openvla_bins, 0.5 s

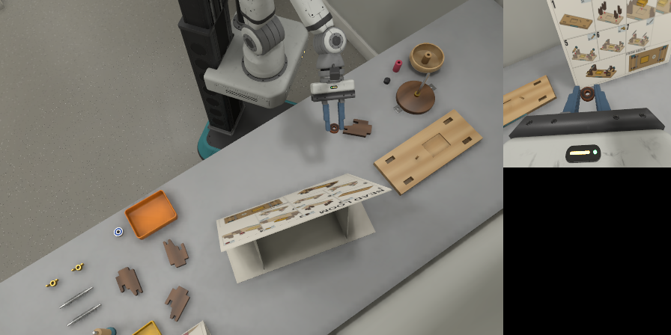R 228 -115 1169, 11 97 23, -99 10 2, 26. Camera 2078, -6 -38 -93

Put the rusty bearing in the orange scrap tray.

41 173 128 132 147 174 0
